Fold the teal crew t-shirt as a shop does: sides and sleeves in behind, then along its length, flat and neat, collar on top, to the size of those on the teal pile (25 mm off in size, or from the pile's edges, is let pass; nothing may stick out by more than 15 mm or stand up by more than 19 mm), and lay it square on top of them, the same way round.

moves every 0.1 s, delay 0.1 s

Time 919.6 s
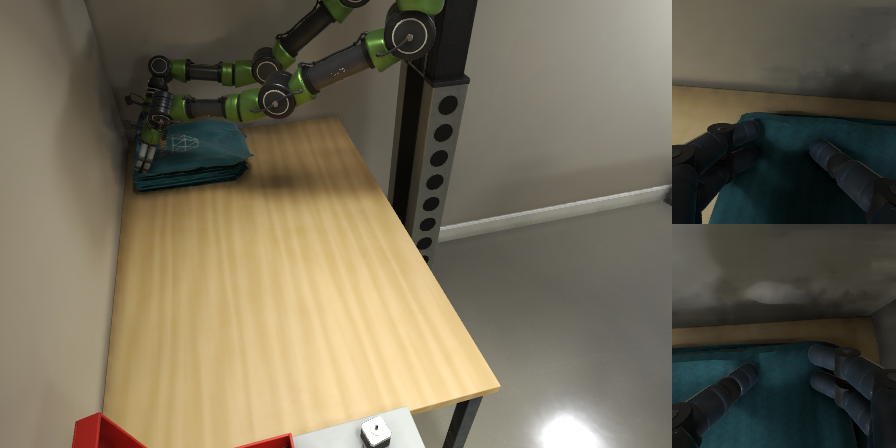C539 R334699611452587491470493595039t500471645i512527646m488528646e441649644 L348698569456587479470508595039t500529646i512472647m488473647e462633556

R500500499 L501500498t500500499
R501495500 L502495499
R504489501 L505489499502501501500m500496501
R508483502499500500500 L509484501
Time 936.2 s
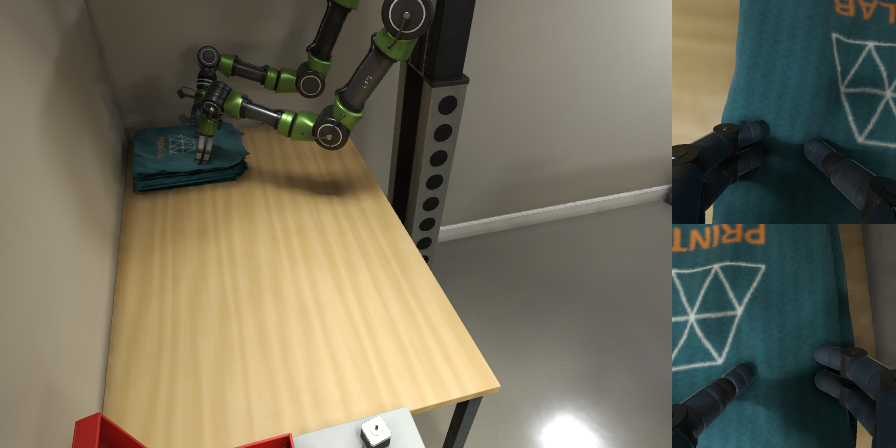C539 R378698625464593495470493595047t500467645i512532646m488532646e477662651 L391698581467593484470505595031t500525646i512477646m488477646e499657556

R501495499 L502497499
R501487499 L501489499m500500501
R500474499m500500501 L501475499
R501464500 L501465500
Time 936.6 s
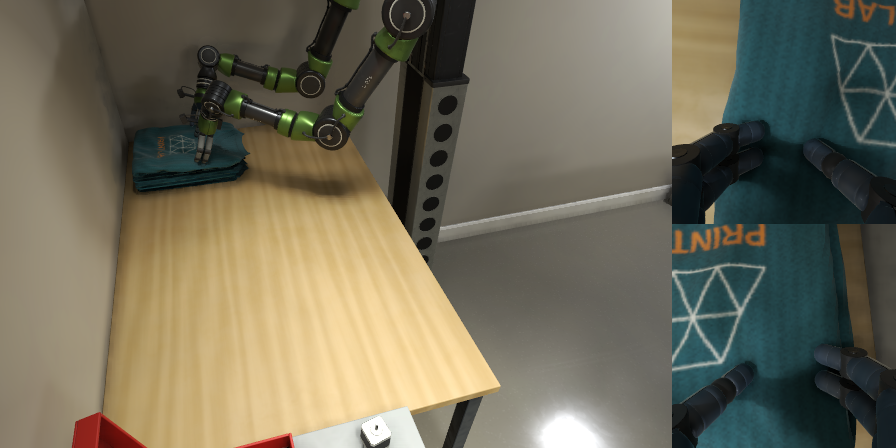C539 R377695625464593495470493595047t500467645i512532646m488532646e476662650 L391695581467593484470506595030t500524645i512477646m488477647e499657556

R501470500 L501470500
R502483500 L502483500
hold
hold
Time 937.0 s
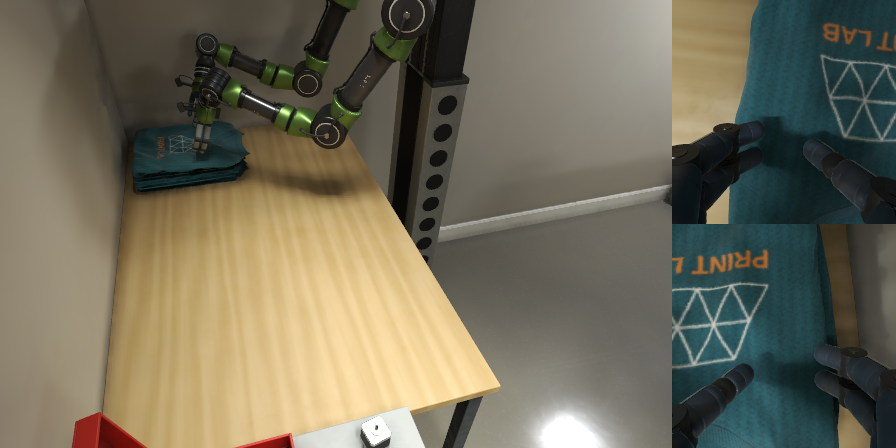C539 R378687625464593495470493595047t500467645i512532646m488532647e474661650 L391687581467593484470505595030t500524645i512477646m488477647e498656557

hold
R502505498 L502505499
R504510496 L503510499
R504514496 L503514499
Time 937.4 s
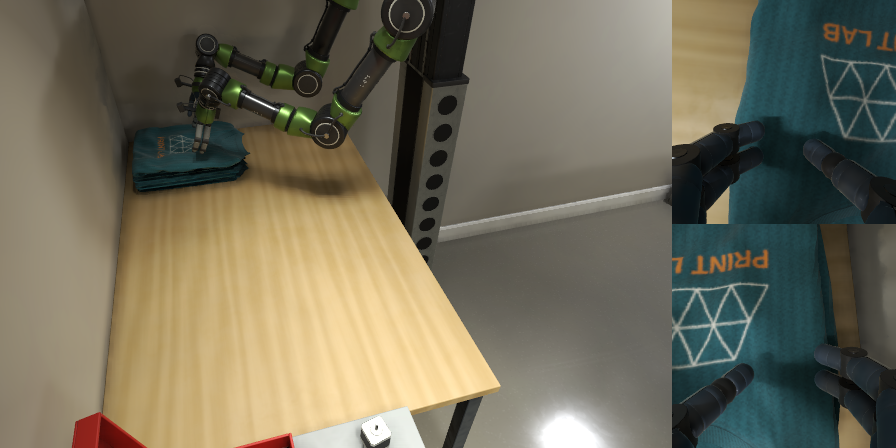C539 R378689624464593495470493595047t500467645i512532646m488532647e475661650 L392689581467593484470506595030t500524645i512477646m488477647e498656556

R504513496 L503513499
R502512498 L502512499
R501511499 L502512499
R501511499500499500500 L501511499
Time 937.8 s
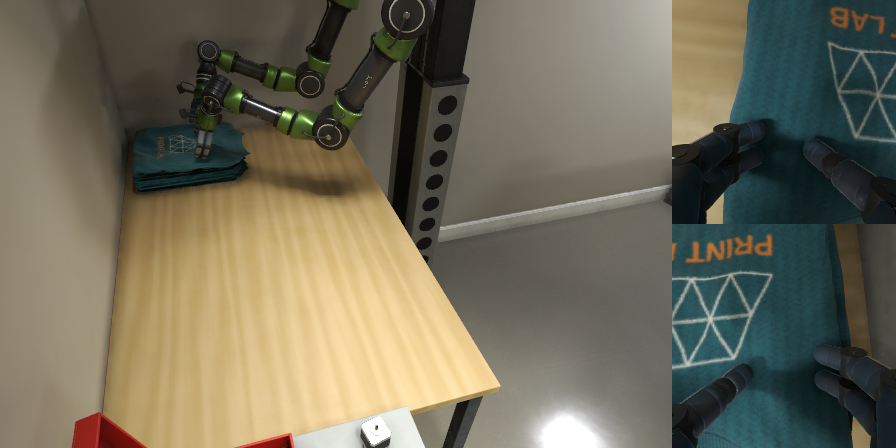C539 R378694624464593495470493595047t500467645i512532646m488532647e477662650 L392694581467593484470506595030t500524645i512477646m488477647e499657556

R501510500 L501510499
R501507499 L501507499
R501505500 L501505499
hold
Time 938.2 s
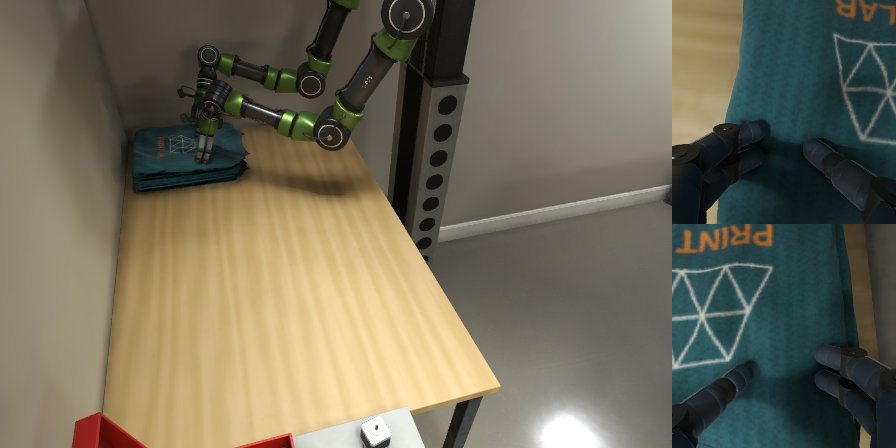C539 R378697624464593495470493595047t500467645i512532646m488532647e477662650 L392697580467593484470506595030t500524645i512477646m488477647e500657556

hold
L501500500
Rm500500499 Lt500501500
Lt500501501m500500499
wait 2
R502500499 L502500499
R502501499501501501500
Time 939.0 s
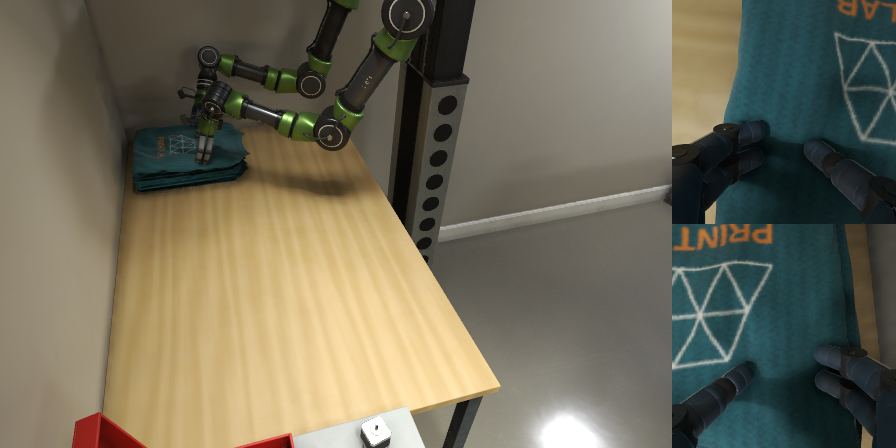C539 R378697624464593495470493595047t500467645i512532646m488532646e477662650 L392697580467593484470505595030t500525646i512477646m488477646e500657556

L502500500
R502500501 L501500501m500499501
R501499502500500500500 L501500502
R500499503m500500501 L500500503
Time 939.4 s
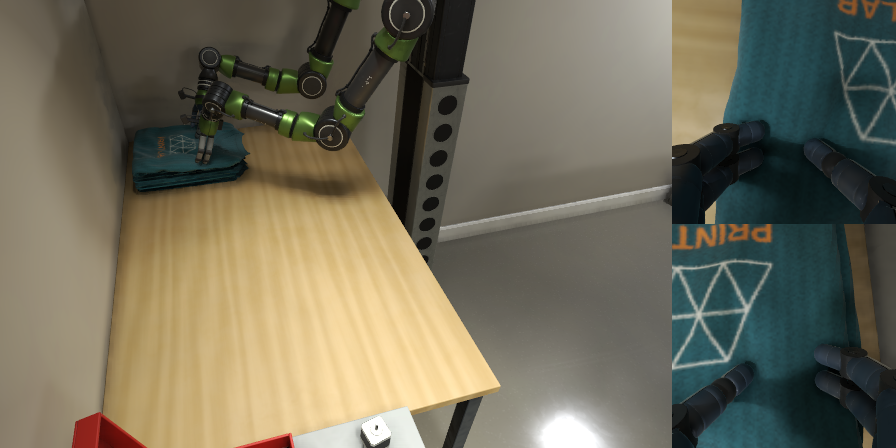C539 R379698624463593496470492595047t500467645i512532646m488532646e478663650 L392697581467593484470505595031t500524646i512477646m488476646e500657556

R499499504 L500500504
R499499504 L499500504t500499500m500501500
R500499504 L499499504t500500499
R500499504 L499499504t500501500
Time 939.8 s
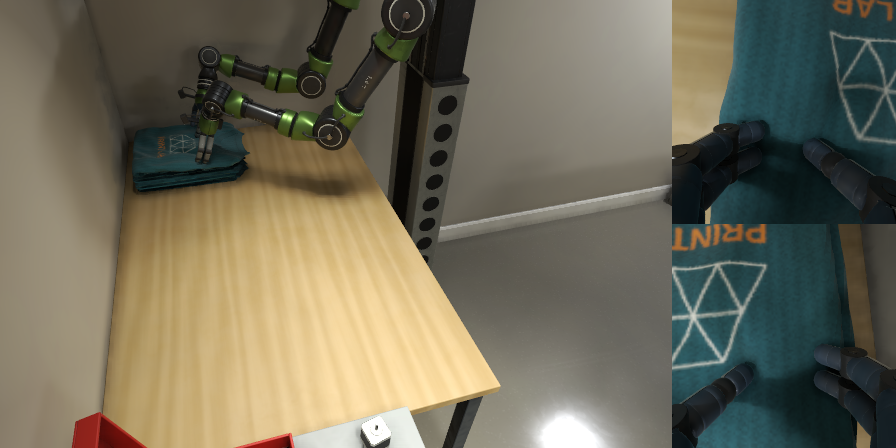C539 R378698625464593496470492595047t500467645i512532646m488531647e478662651 L392698582467593484470506595030t500523646i512477646m488476647e499657557

R500500503 L500499503t500501500
R500500502m500502500 L500500502m500502500
hold
R501499501 Lt500501501
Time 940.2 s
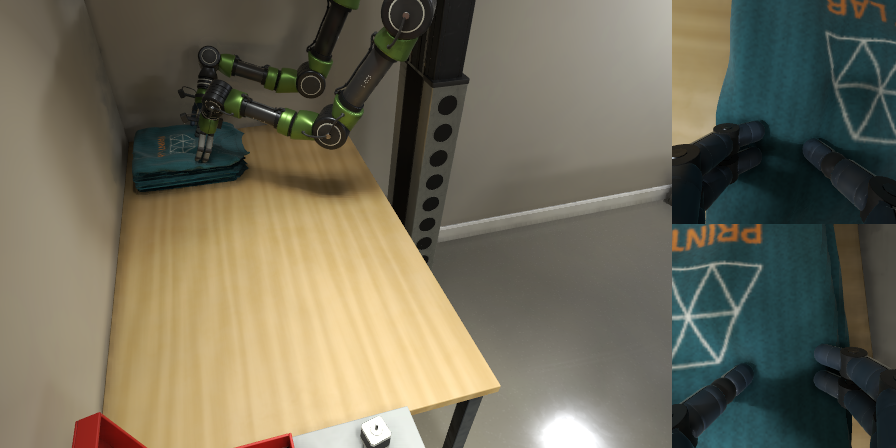C539 R378698626464593496470492595047t500467645i512532646m488532647e477662651 L391698583467593484470506595030t500524645i512477646m488476647e499657557

Lm500503499
hold
hold
Lt500502500
Lm500502500
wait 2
R501502500
R500504500499500500500
R500505500
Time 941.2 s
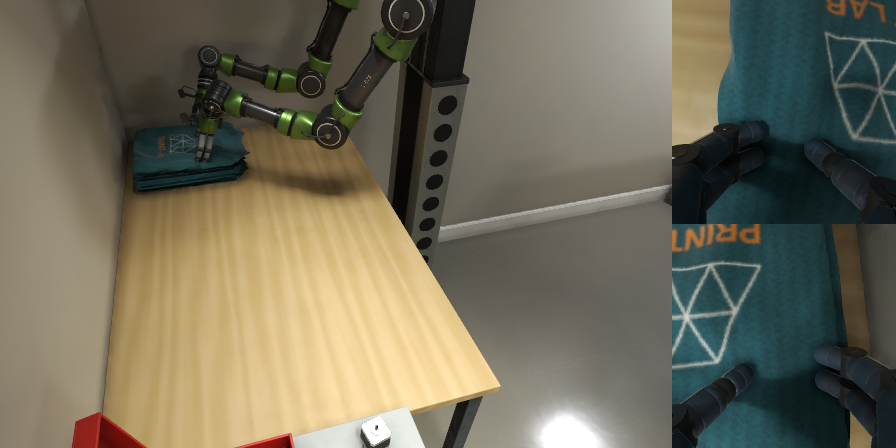C539 R378698626464593496470492595048t500467645i512532646m488532647e477662651 L391698583467593484470506595031t500525646i512477646m488477647e499657557

R500504500 Lm500501500
R501503499 Lt500500499
R501503498
R501503497
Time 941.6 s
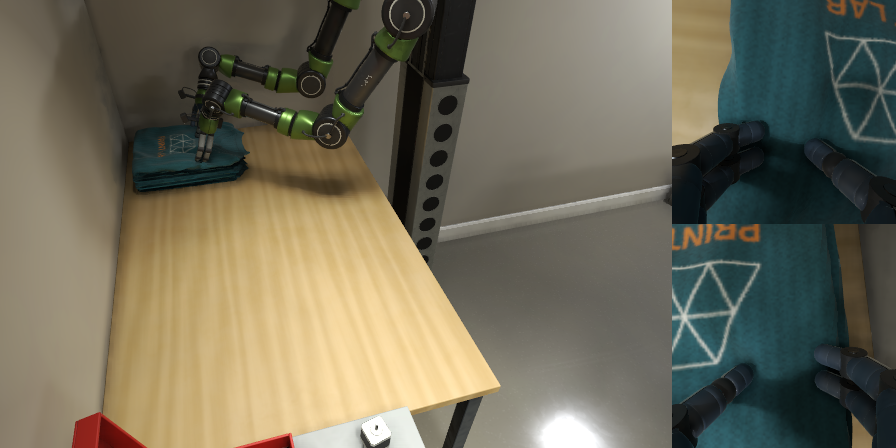C539 R378699626463593495470493595048t500467645i512532646m488532646e477662651 L391697583467593484470506595030t500525645i512477646m488477647e499657557

R502503496
R502502495m500500501
R503502494t500499501 Lt500499500i500501500m500503499
Rm500498501 Lt500496499i500504499m500505499
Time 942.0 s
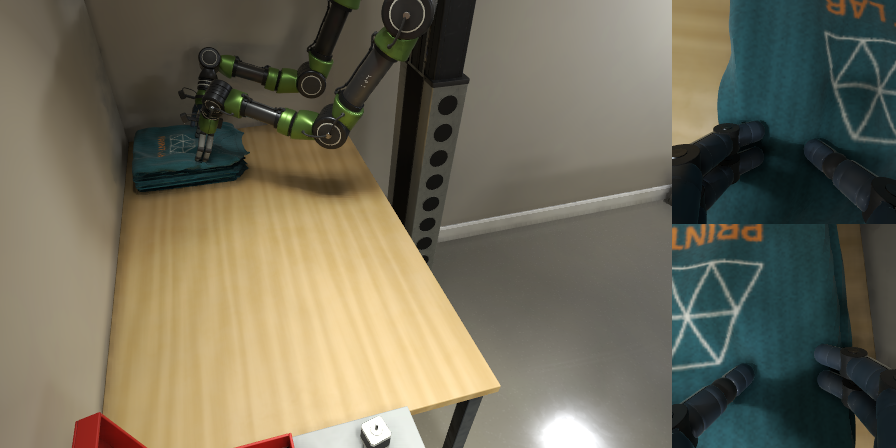C539 R378699625463593496470493595048t500468645i512532646m488535647e478662651 L391697583467593484470506595030t500525645i512477646m488477647e499657557

R502503495m500496501 Lt500493498i500506498m500507498
Rm500495500 Li500505499
R502503497t500498500m500494500 Lt500497500i500502500m500504499
Rm500492499 Lt500500501m500501500
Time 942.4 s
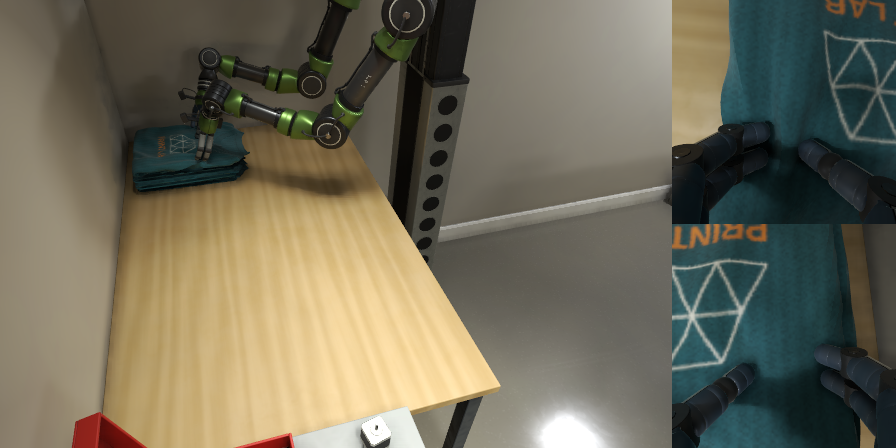C539 R378699625463593496471492595049t500468646i512532646m488537647e478662650 L391697583467593484470506595020t500519643i512481645m488482645e499657557

Rm500491499 Lt500502502
Rm500491499
Rt500498500m500491499 Li500499501m500500501
Rm500490499
Rt500497500m500490499 Lt500501500
R502502498499500499500m500490499 L501499500t500503500i500498500m500498500
Rm500490499 L500499501501500500500t500506500i500494500m500494500
R502502498499499499500 L500499502t500508500i500492500m500491500
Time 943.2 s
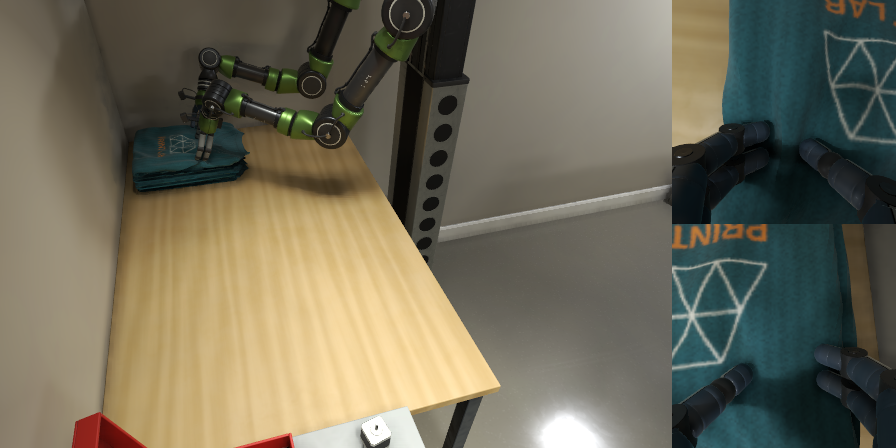C539 R378699625464593496470493595049t500466645i512532646m488532646e478662650 L391697583467593484470505595026t500523645i512479646m488480646e499657557

R501502499 L500500502m500492500
R501502501t500499500 L500500502t500506501m500493501
R501502502499500499500 L500500502m500494501
R500502503m500493500 L500500502
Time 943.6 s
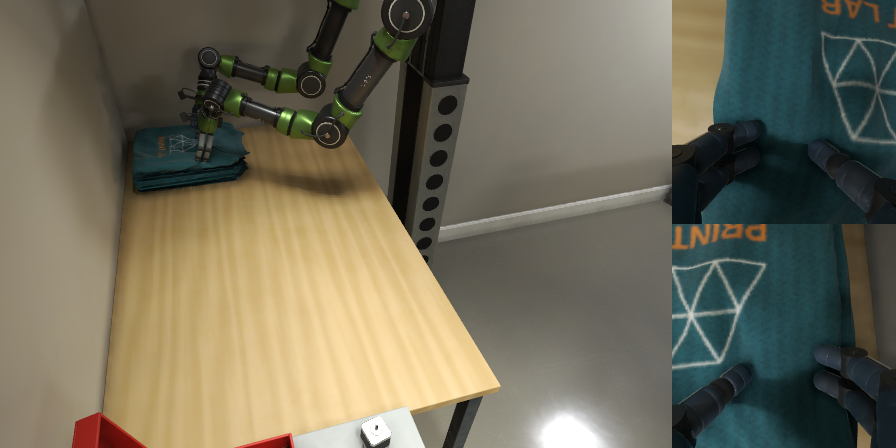C539 R378699625464593495470493595049t500466645i512532646m488530646e477662651 L391697584467593485470505595038t500528645i512473646m488473646e498656557

R500502503t500501500 L500500502
R500502503m500495500 L500500502t500503500
R500503502m500497500
Rt500502500m500499500 L501500501
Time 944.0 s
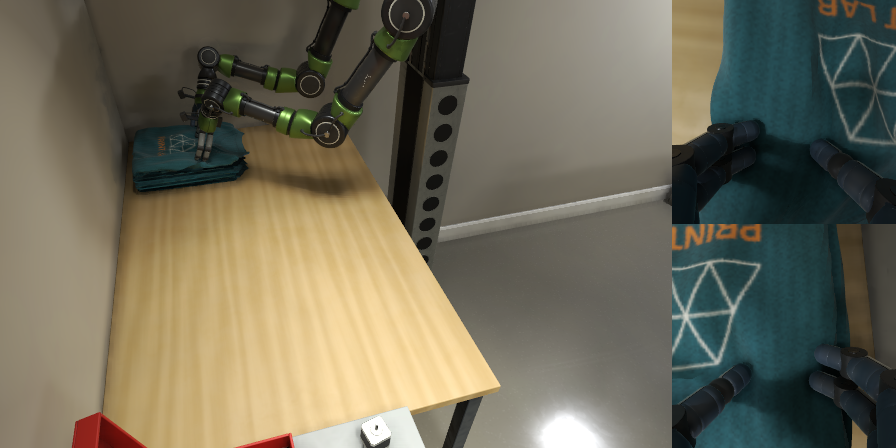C539 R377699626464593495470493595047t500466645i512532646m488527646e477662651 L390697585467593485470505595041t500530645i512473646m488471647e498656558

R501502501t500502501m500501501 Lt500501500
Rm500502501 Lt500498500i500502500m500502500
Rm500503501 Lt500493499i500505499m500506499
Rt500502500m500504501 Lt500489497i500508498m500509498
Rm500505501 Lt500491498
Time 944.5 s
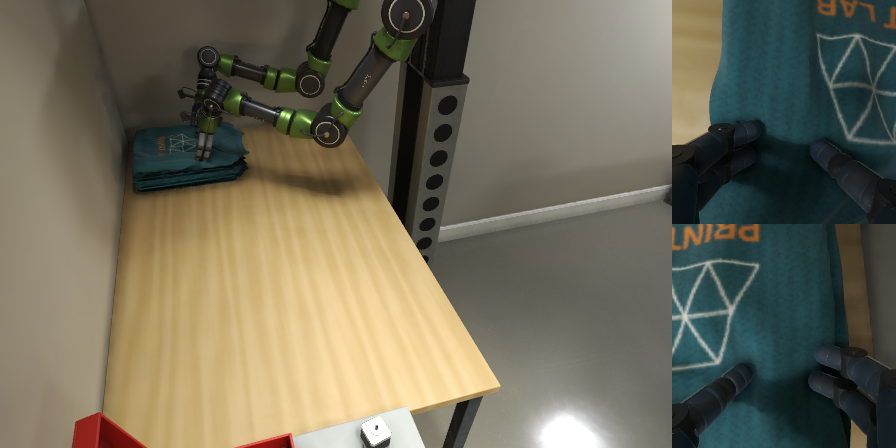C539 R377699626465593495470494595046t500466646i512532646m488527646e477662651 L391697585467593485470505595035t500527645i512475646m488472646e498656558

Rt500502499m500506501 Lt500496499i500504500m500505499
Rm500507501 Lt500500501i500501501m500502500
Rm500507502
Rm500508502 Lt500502501
Rm500508502 L500500500m500501501
Rm500508502 Li500499501m500500501
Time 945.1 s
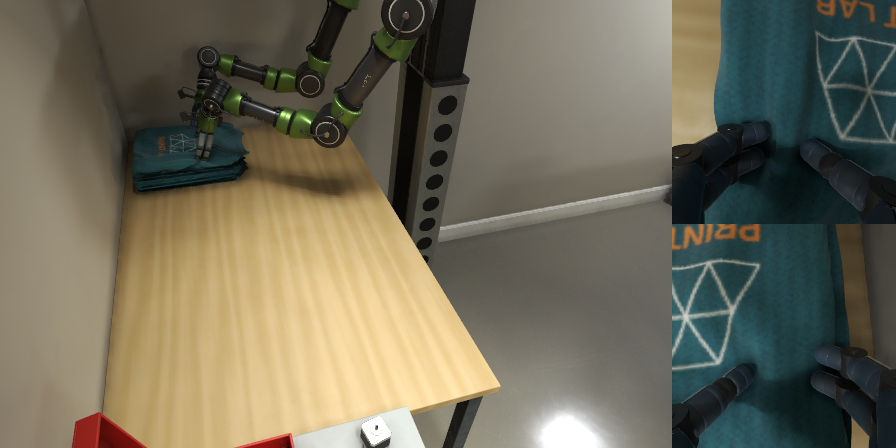C539 R377699626465593495470494595046t500468645i512532646m488529646e477662651 L390697585467593485470505595026t500522644i512480646m488477646e498656558

Rm500508502 Lt500501501
Rm500509502
Rt500499500m500509501
Lm500501500
Li500501500
Rm500507501
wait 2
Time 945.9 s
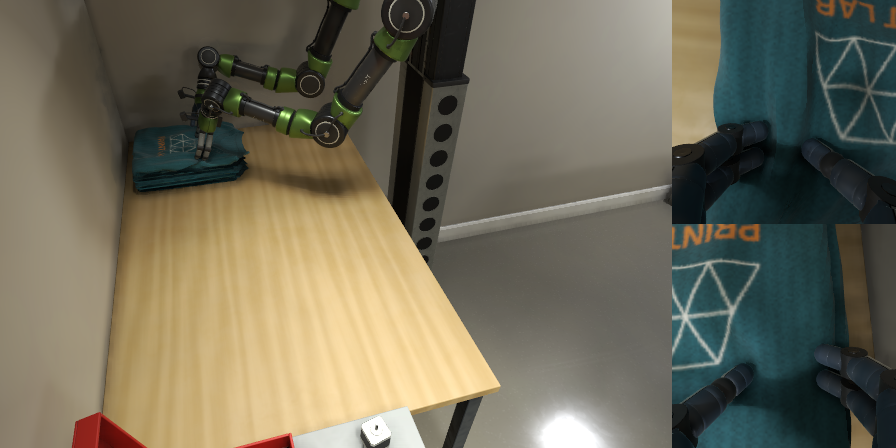C539 R377699626465593495470494595049t500467645i512532646m488534647e477662651 L390697585467593485470505595027t500523645i512480647m488477646e498656558

hold
R501502500m500504501
Rm500502500
Rt500503500i500498500m500498500
R501501501t500506499i500495500m500495499 L501499500
Rt500509498i500493499m500492499
R501499501i500495499m500493499 L501498501
R501498500500500501500t500504500 L501497501
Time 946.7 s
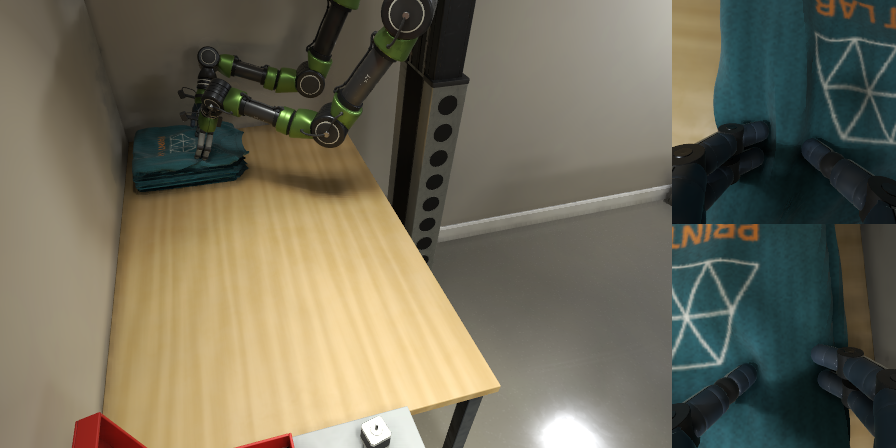C539 R377699627465593495470494595040t500473644i512527646m488533646e477662651 L390697585467593485470505595027t500523645i512480647m488477646e498656558

R501496500 L501496500499501500500
R501494500t500499501i500500501m500497500 L501495500
R501491500 L501493499
R501489499 L501490499
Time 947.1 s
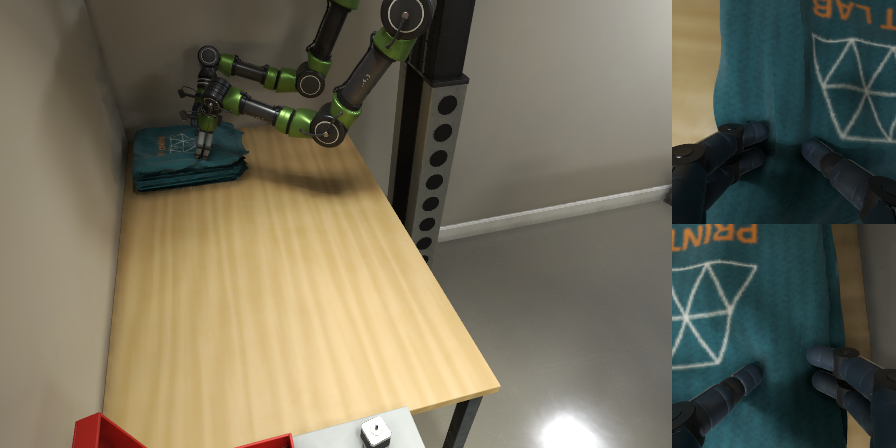C539 R377698627464593495470493595036t500475645i512526646m488529646e477662651 L390696586467593484471506595027t500523645i512480647m488478646e498656558

R501486499i500499500 L501487499
R502483498 L501485499t500503500i500495500m500497500
R501481497t500493500i500506500m500504500 L500484498t500506500i500492500m500494500
R500480496t500493501m500504501 L500483496i500493500
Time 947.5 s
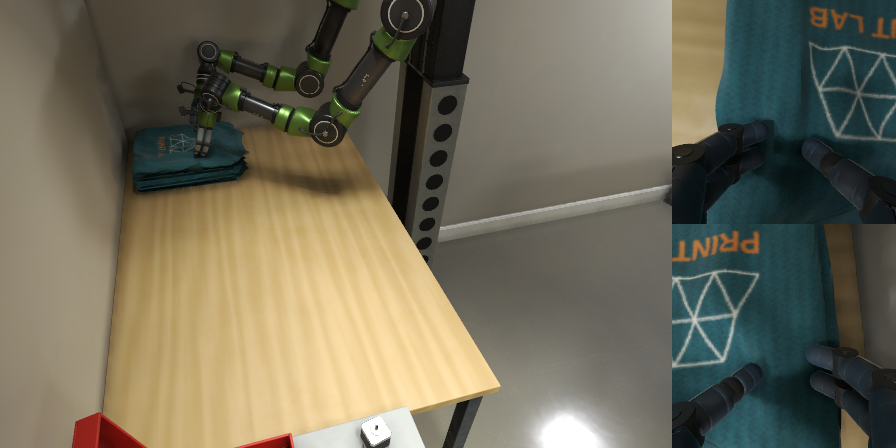C539 R377694627464593495470494595035t500474645i512526646m488528646e476662651 L390693586467593484471506595028t500523645i512479647m488477646e497656558

R498480495 L498480494
R497479494i500502500 L497479492
R495477492500501500500t500499500 L496477490
R495477491 L496478489
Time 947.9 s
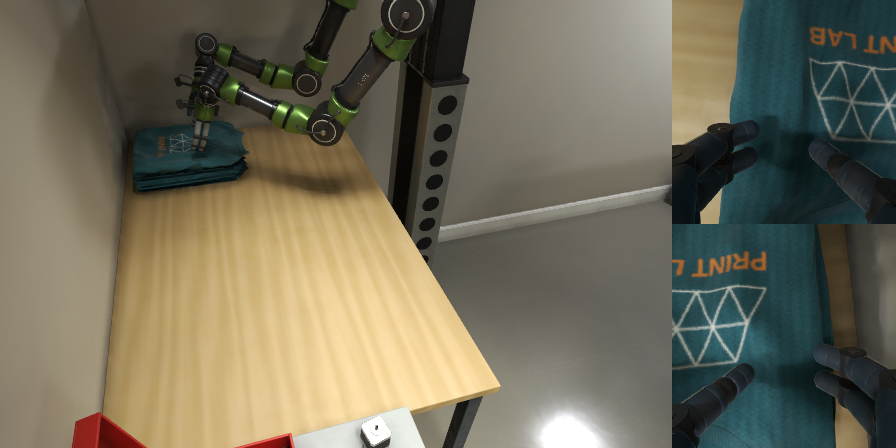C539 R377687625464593495470494595047t500468646i512531646m488532647e474661651 L389686584467593484471506595039t500529645i512472647m488472646e495655558

R497484493 L497484491
L499491495
hold
hold
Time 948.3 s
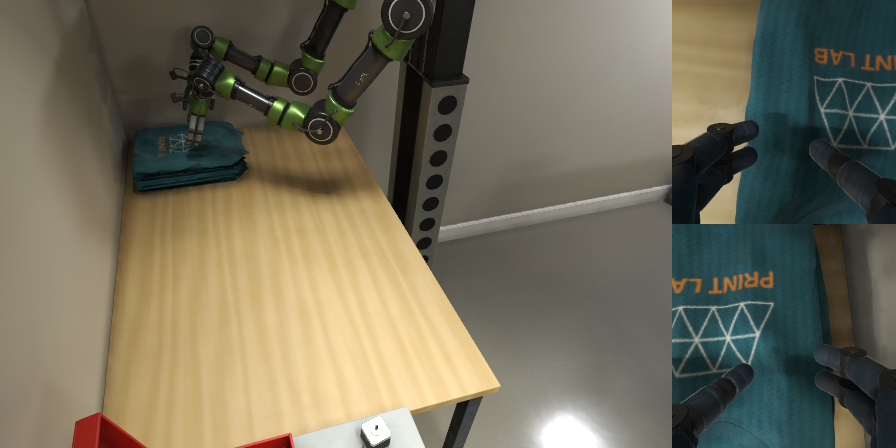C539 R375681623464593495470493595047t500467646i512531646m488532647e470659650 L388680581467593484471506595039t500529645i512472647m488472646e493653557

hold
R501499499t500496500i500504500m500504500 L501499499t500497500i500503500m500504500
R501499498t500488500i500513500m500512500 L500498498t500494499i500505499m500504499
R500499496t500480500i500520500m500520500 L499496496t500497500i500503500m500503500
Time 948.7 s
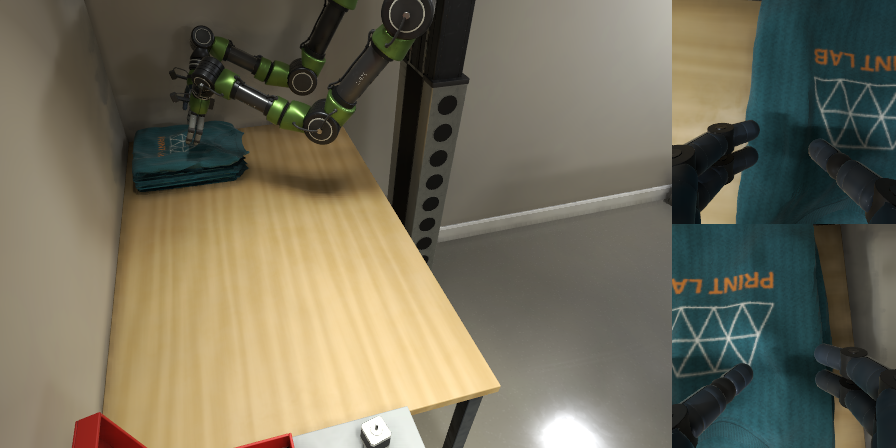C539 R375681623464593495470494595055t500463646i512535647m488535647e470659650 L388680581467593484471506595035t500526645i512474647m488474646e493653557

R499499494t500475500i500525500m500525500 L498495494t500493498i500506499m500505499
R498499492t500476500i500527500m500525500 L497493492500500501500t500501501i500500501m500500501
R497499491499500500500t500476499i500520500m500520500 L496491490
R496498490i500514499m500515499 L494489488499500502500t500503501i500498500
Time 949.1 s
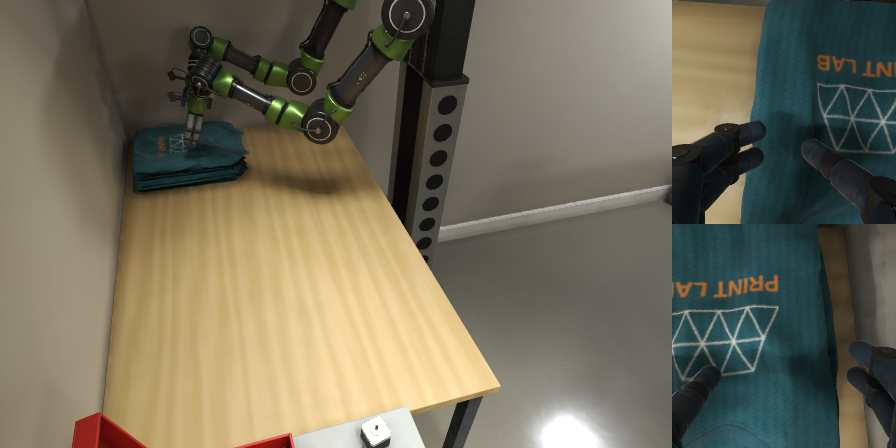C539 R374681621464593495471494595115t500433646i512566647m488565648e469659649 L386678579467593484471506595031t500524645i512477647m488476647e491652557

R496498489499499500500i500508499m500509499 L493488487
R496498488t500498500i500504500 L493488486499500502500
R496498487499500500500 L493489486
R495498488499500500500 L494489486
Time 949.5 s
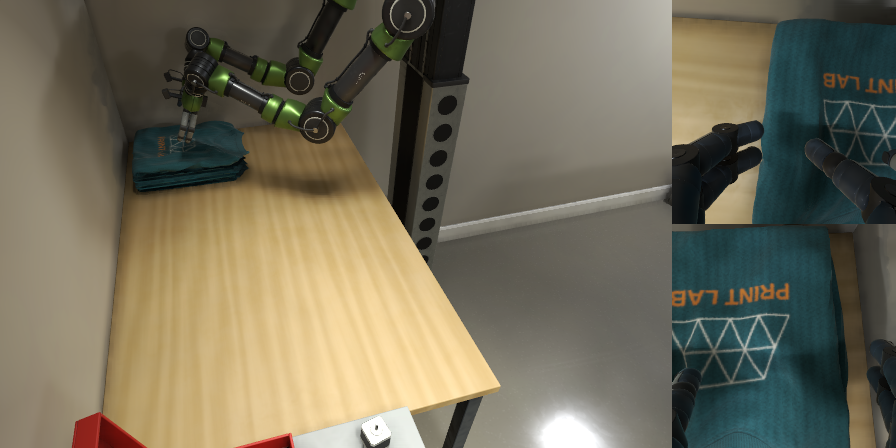C539 R372681617464593494470495595126t500425645i512574646m488574647e468658648 L384675575465592483471506595032t500525645i512476646m488476647e490651556

R495498488 L493488487499500502500
R495498488499500500500 L493488487
R496498488 L493488487499499502500
R496498488499500500500 L494489487
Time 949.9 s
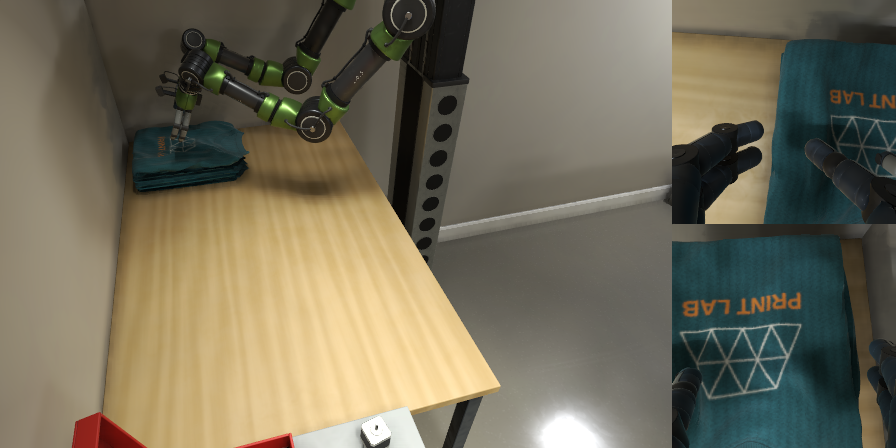C539 R370680613465593493470496595126t500425645i512574647m488574647e465657646 L381671570464591483470506595032t500525645i512476646m488476647e487650554

R497499489 L495489488500500501500
R497499491 L495491490500500501500
R498498493499500500500 L496492492499500501500
R499498495 L498495494499500501500
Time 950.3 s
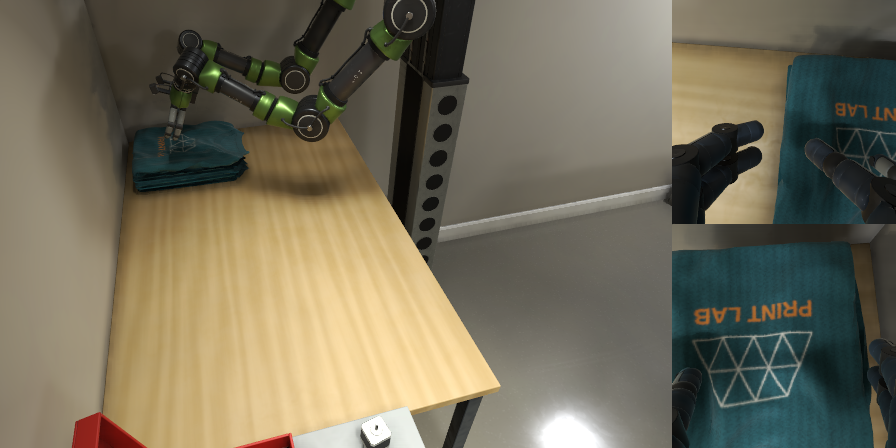C539 R368680610465593492470497595126t500425645i512574647m488574647e464656645 L378667566463591482470506595032t500525645i512476646m488476647e485648553

R500499497 L500496496
hold
R501499499 L501499499
hold
hold
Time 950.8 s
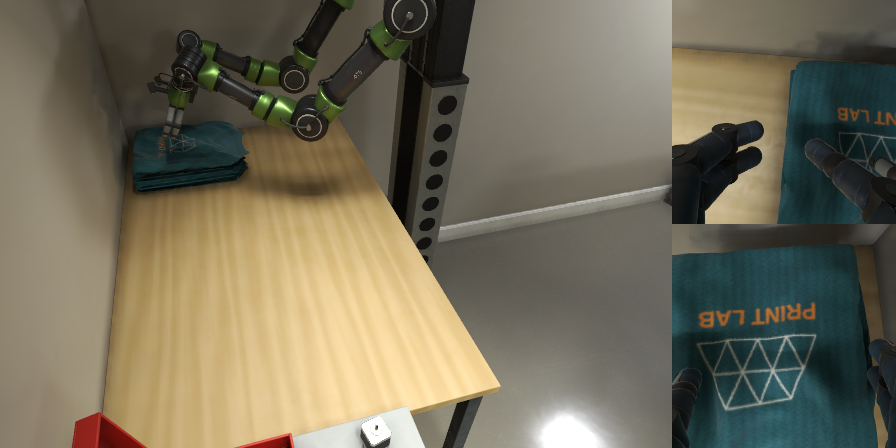C539 R368680609465593491470497595126t500425645i512574647m488574647e463655645 L378667565462591481470507595032t500525645i512476646m488476647e484648552

R502500501
R504501504
R506502508501500499500
R509504511501500498500
R511506516501500497500
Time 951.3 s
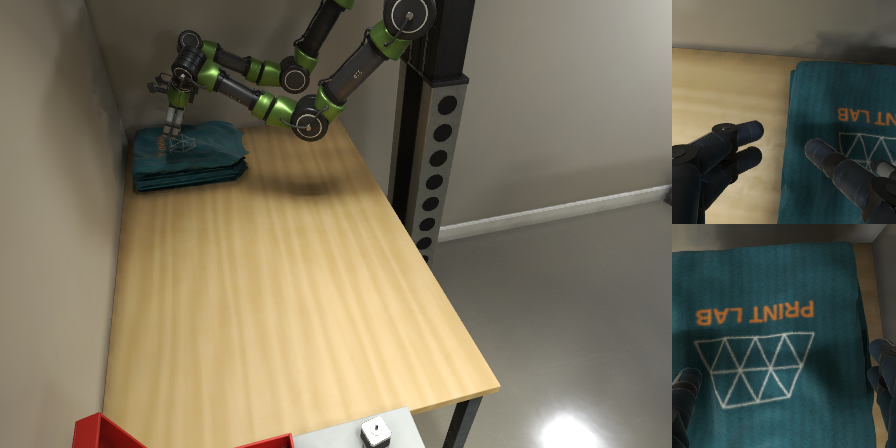C539 R369681610465593492470497595126t500425645i512574647m488574647e464656645 L378667565462591481470507595032t500525645i512476646m488476647e484648552

R514508519501500497500
R515508522501500497500
R515508522502500497500
R515508522502500496500
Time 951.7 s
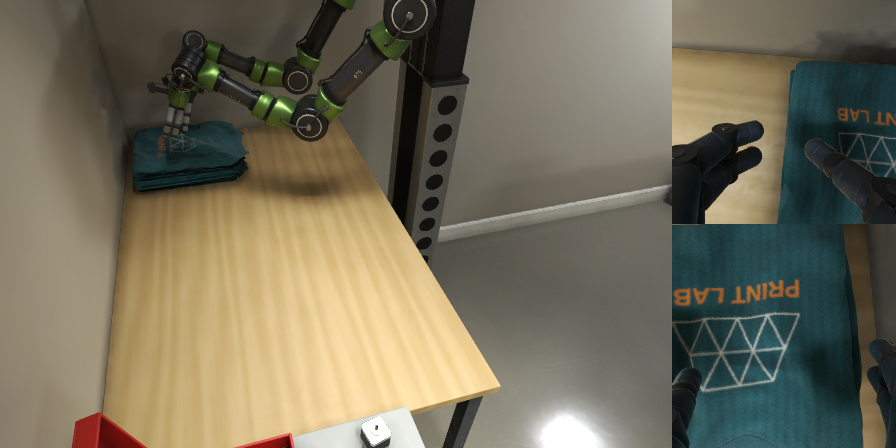C539 R373684617469595493470497595126t500425645i512574647m488574647e468658648 L378667565462591481470507595032t500525645i512476646m488476647e484648552

R515509521502500496500
R513508519
R511507516501500498500
R509504511501500498500
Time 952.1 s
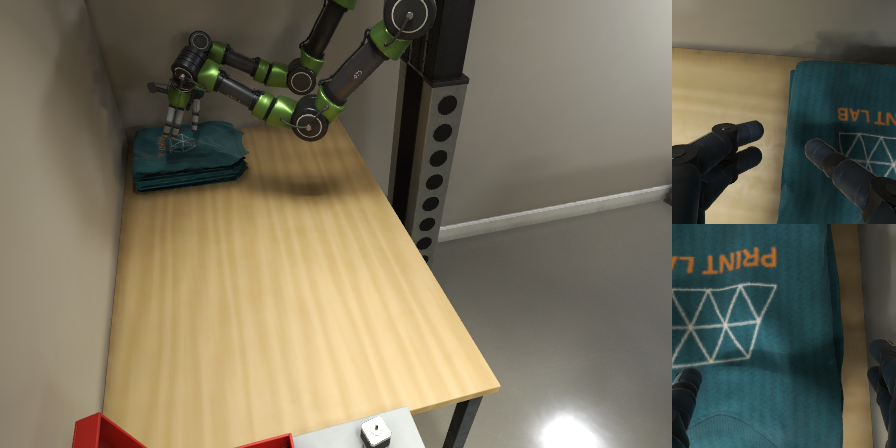C539 R377687624472596494470497595126t500425645i512574647m488574647e470659650 L378667565462591481470507595032t500525645i512476646m488476647e484648552

R506502507
hold
R502500501
hold
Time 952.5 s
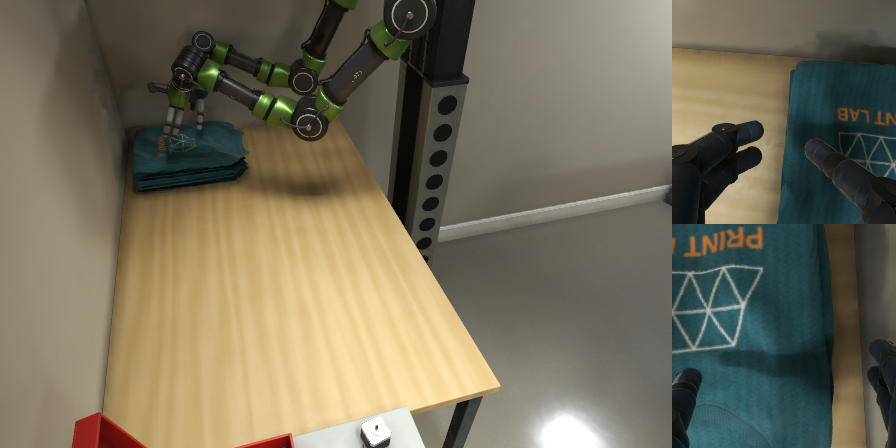C539 R380688627474596495470497595126t500425645i512574647m488574647e471660651 L378667565462591481470507595032t500525645i512476646m488476647e484648552

hold
Rt500487493
Rt500475485
hold
hold
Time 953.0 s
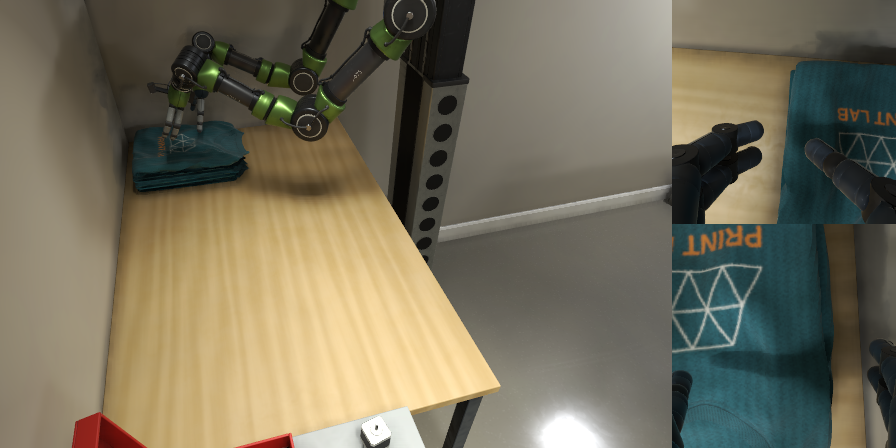C539 R380688627474596495470497595126t500413640i512574647m488574647e471660651 L378667565462591481470507595032t500525645i512476646m488476647e484648552

hold
hold
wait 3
R496502498
R491506496
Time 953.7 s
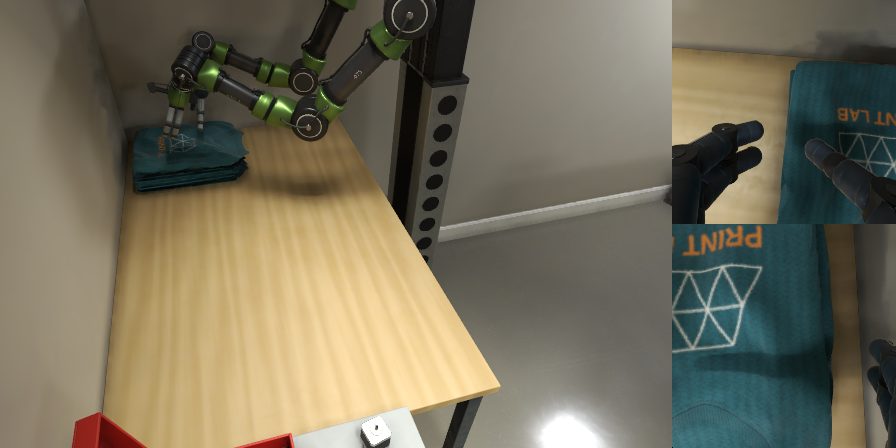C539 R380688627474596495470497595126t500400630i512574647m488574647e471660651 L378667565462591481470507595032t500525645i512476646m488476647e484648552

R489509494
R490511495
R492512496
R494511497500501500500
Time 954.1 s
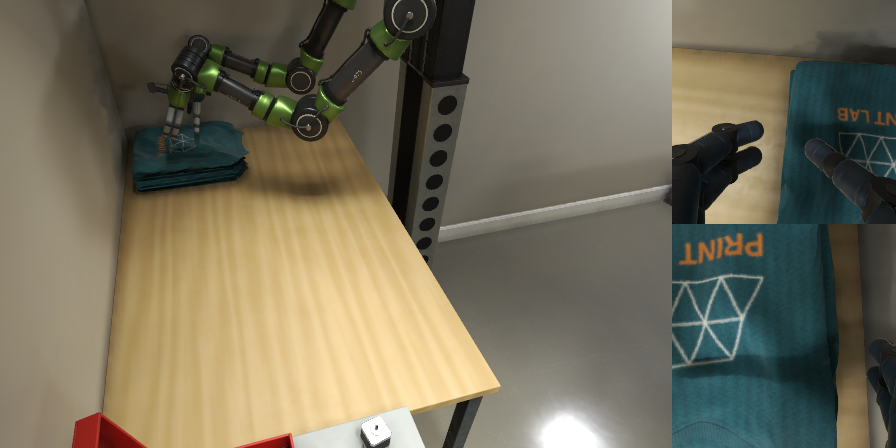C539 R376691626474597495470497595126t500400630i512574647m488574647e469659651 L378667565462591481470507595032t500525645i512476646m488476647e484648552

R496512497
R497514498
R498515499
R499515499
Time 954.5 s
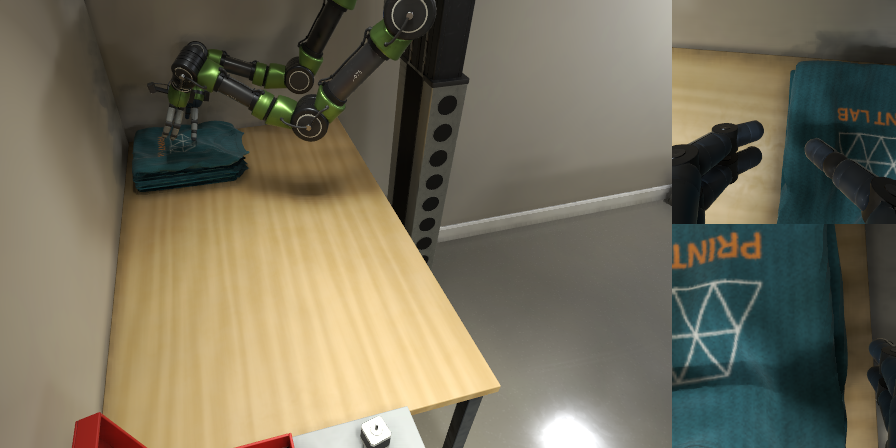C539 R374696625475597496470497595126t500400630i512574647m488574647e468658650 L378667565462591481470507595032t500525645i512476646m488476647e484648552

R500513499
R501510499
R501505497
R502501495
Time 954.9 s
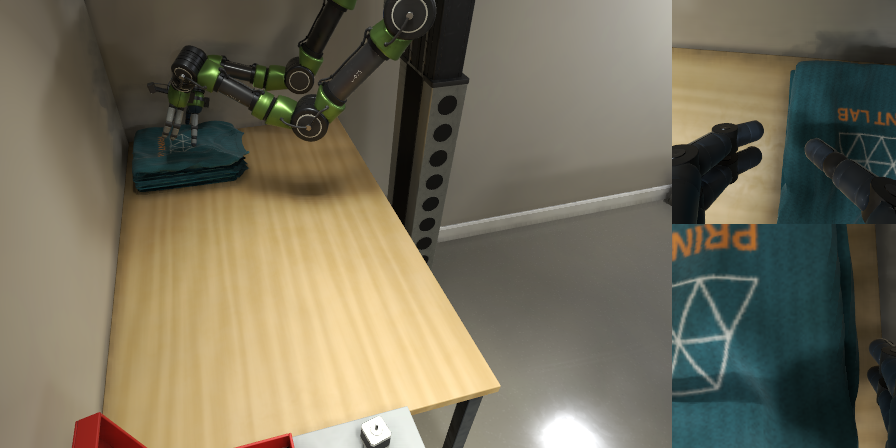C539 R373701625475597495470497595126t500400630i512574647m488574647e468658650 L378667565462591481470507595032t500525645i512476646m488476647e484648552

R503499491
R504499489
R505500489
R504500491
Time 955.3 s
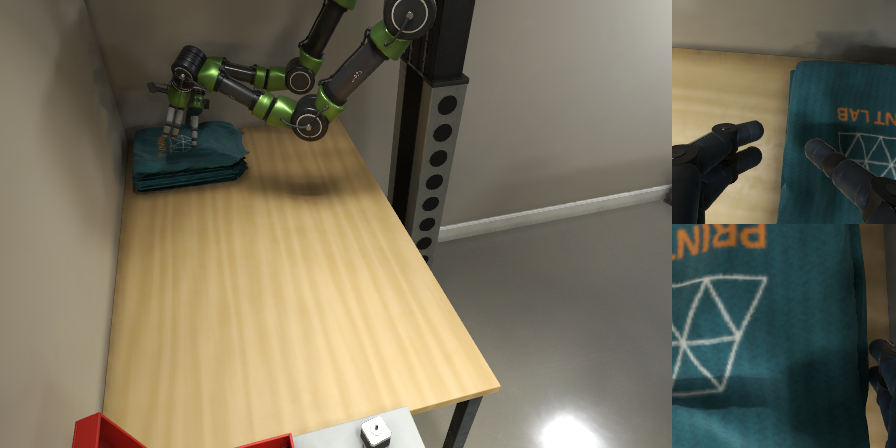C539 R374702622474597495470497595126t500400630i512574647m488574647e469659649 L378667565462591481470507595032t500525645i512476646m488476647e484648552

hold
hold
hold
hold
R500499503
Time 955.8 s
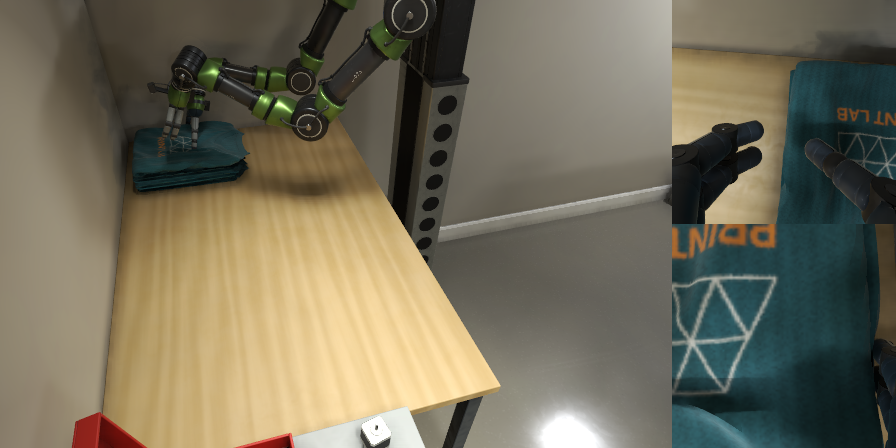C539 R374702620475597495470497595126t500400630i512574647m488574647e469659649 L378667565462591481470507595032t500525645i512476646m488476647e484648552

R499499507501499500500
R499500510
R499500509
R499500507
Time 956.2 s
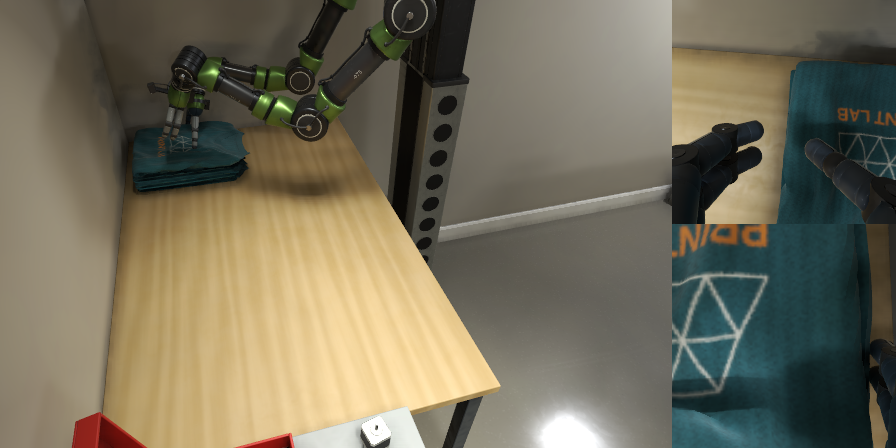C539 R374702623475597495470497595126t500399629i512574647m488574647e468658650 L378667565462591481470507595032t500525645i512476646m488476647e484648552

R499499504
hold
R500499501
hold
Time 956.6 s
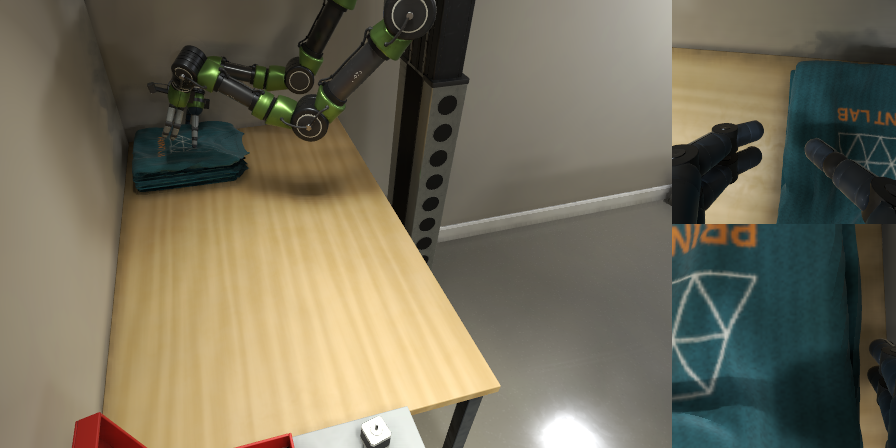C539 R373702624475597495470497595126t500399629i512574647m488574647e468658650 L378667565462591481470507595032t500525645i512476646m488476647e484648552

hold
R501492499
R501485499
R500480499
R498481499
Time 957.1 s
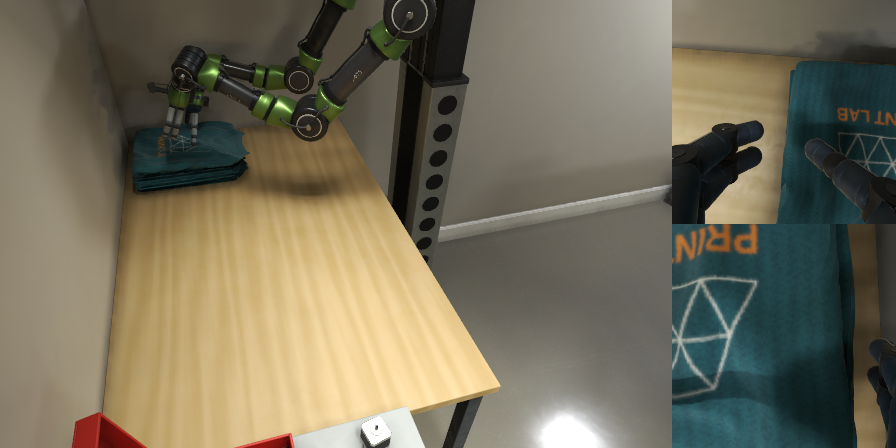C539 R373698624475597495470496595126t500400630i512574647m488574647e467658650 L378667565462591481470507595032t500525645i512476646m488476647e484648552

R490484497
R482488494
R476495492
R475503492
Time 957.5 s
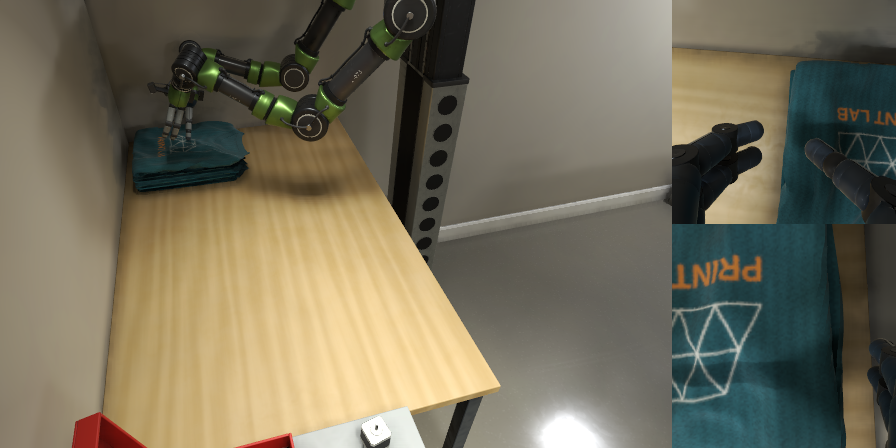C539 R369694623475597496470496595126t500400630i512574647m488574647e464656649 L378667565462591481470507595032t500525645i512476646m488476647e484648552

R483508494
R491509497500501501500
R498509499
R500510499
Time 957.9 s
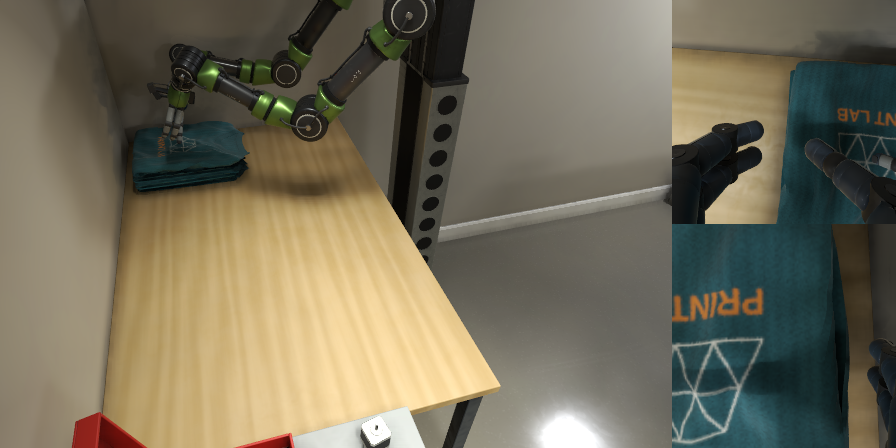C539 R362697621474597496470496595126t500400630i512574647m488574647e457652648 L378667565462591481470507595032t500525645i512476646m488476647e484648552

R501511499
R501510499
R501506500
hold
